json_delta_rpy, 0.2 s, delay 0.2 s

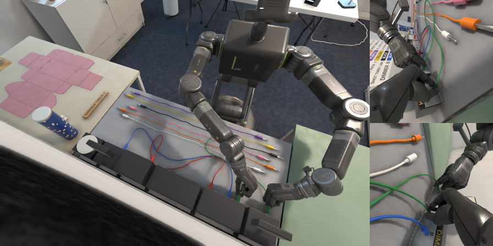R 731 94 38, 66 -7 -75, 11 99 0, 0, tips 18 38 126, 19 54 126, 7 43 68, -10 40 60, -21 40 55. L 739 210 36, 65 -7 -75, 11 99 0, 0, tips 23 -39 125, 24 -51 126, 6 -44 69, -10 -40 61, -21 -40 55. Base. Camera 871 -76 789, -46 -18 -87, -31 95 -3

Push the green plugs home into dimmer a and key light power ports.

{"right": {"position": {"x": 2.2, "y": -0.3, "z": 0.9}, "rotation": {"roll": 0.0, "pitch": -0.1, "yaw": 0.0}, "middle": {"middle_x": 0.0, "middle_y": 0.0, "middle_z": -0.9}, "little": {"little_x": -0.3, "little_y": 0.3, "little_z": -1.5}}, "left": {"position": {"x": 2.4, "y": -0.5, "z": 1.4}, "rotation": {"roll": 0.0, "pitch": -0.1, "yaw": 0.0}, "middle": {"middle_x": 0.0, "middle_y": 0.0, "middle_z": -1.0}, "ring": {"ring_x": 0.1, "ring_y": -0.4, "ring_z": -1.1}, "little": {"little_x": -0.2, "little_y": -0.6, "little_z": -1.1}}}
